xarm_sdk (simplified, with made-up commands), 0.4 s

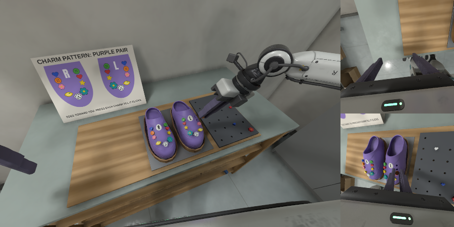R 447 -179 957, 17 42 -89, 21 -90 -38, 15. L 271 368 1022, 0 0 -100, 22 -98 0, 110. Base. Head -7 49. Camera 147 -9 1331, 65 -8 -76, -12 -99 0
right.set_servo_cartesian([447.4, -178.5, 957.3, -156.8, -13.7, 7.2])
right.set_gripper_position(96)
left.set_servo_cartesian([271.2, 368.5, 1022.0, -180.0, 0.0, 12.8])
left.set_gripper_position(729)
base.move(0.0, 0.0, 0.0)
head.move(-7.0, 49.2)

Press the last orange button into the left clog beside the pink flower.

right.set_servo_cartesian([450.6, -171.4, 943.7, -156.9, -14.2, 7.2])
right.set_gripper_position(30)
left.set_servo_cartesian([270.9, 368.5, 1022.0, -180.0, 0.0, 12.8])
